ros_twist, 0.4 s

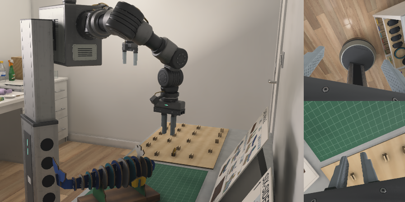R 178 -625 148, 0 0 -100, -40 91 0, 24. L 500 168 333, 0 0 -100, 0 -100 0, 110. Base. Camera -604 -1583 515, 58 79 -20, 81 -59 3

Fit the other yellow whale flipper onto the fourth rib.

right_twist: {linear: {x: 0.170, y: 0.136, z: -0.091}, angular: {x: 0.01, y: 0.00, z: 0.32}}
right_gripper: {position: 0.024}
left_twist: {linear: {x: 0.000, y: 0.000, z: 0.000}, angular: {x: 0.00, y: 0.00, z: 0.00}}
left_gripper: {position: 0.110}
cmd_vel: {linear: {x: 0.000, y: 0.000}, angular: {z: 0.000}}
